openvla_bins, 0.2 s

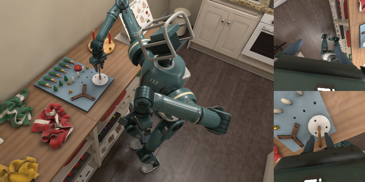R -259 -154 1490, -7 61 79, 70 -53 48, 34. L 6 150 886, -8 62 78, -43 -73 54, 110. Base. Camera 1232, 8 -62 -78

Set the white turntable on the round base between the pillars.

127 136 138 128 128 128 79 128 128 128 128 128 128 255 128 128 128
